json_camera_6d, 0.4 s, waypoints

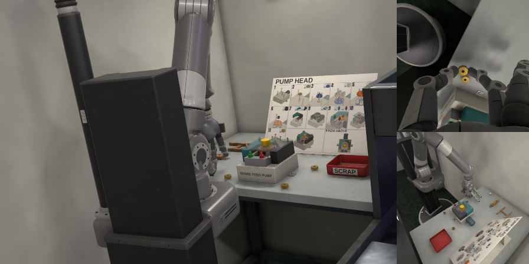R 48 122 1770, 16 96 24, 20 -27 94, 19, tips 0 -22 176, 30 120 162, 0 20 178, -30 120 162. Camera 597, -16 -96 -24
{"arm": {"position": [0.048, 0.122, 1.770], "rotation": [-0.965, 0.106, 0.239, 0.204, -0.266, 0.942], "gripper": 0.019, "thumb": [0.000, -0.022, 0.176], "index": [0.030, 0.120, 0.162], "middle": [0.000, 0.020, 0.178], "ring": [-0.030, 0.120, 0.162]}}

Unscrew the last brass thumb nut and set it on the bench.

{"arm": {"position": [0.052, 0.150, 1.777], "rotation": [-0.874, 0.025, 0.485, 0.458, -0.289, 0.841], "gripper": 0.004, "thumb": [0.000, -0.011, 0.172], "index": [0.030, 0.121, 0.161], "middle": [0.000, 0.003, 0.171], "ring": [-0.030, 0.121, 0.161]}}
